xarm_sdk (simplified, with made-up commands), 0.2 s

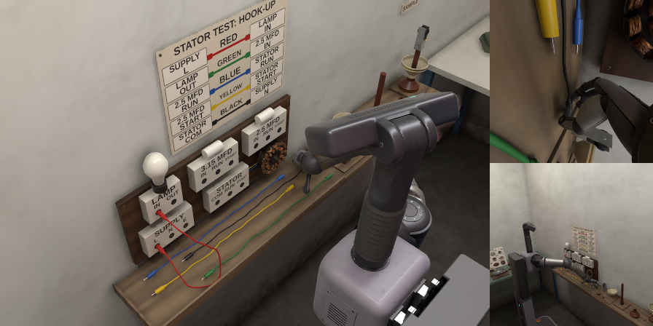R 544 -473 2, -3 -66 -75, 100 2 -5, 8, tips 14 25 90, 15 54 91, 5 36 62, -8 34 55. Base. Camera -167 515 1181, 52 -50 -70, -70 -71 -1
arm.set_servo_cartesian([544.1, -473.0, 2.2, -176.1, 40.9, 93.7])
arm.set_gripper_position(84)
arm.move_thumb(14.1, 24.8, 90.2)
arm.move_index(14.6, 54.4, 91.5)
arm.move_middle(5.5, 36.3, 62.4)
arm.move_ring(-8.3, 33.8, 55.3)
base.move(0.0, 0.0, 0.0)

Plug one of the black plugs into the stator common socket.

arm.set_servo_cartesian([544.0, -472.6, 1.4, -176.0, 40.8, 93.8])
arm.set_gripper_position(26)
arm.move_thumb(14.1, 28.8, 90.2)
arm.move_index(15.1, 49.9, 91.5)
arm.move_middle(5.5, 36.3, 62.5)
arm.move_ring(-8.3, 33.8, 54.9)
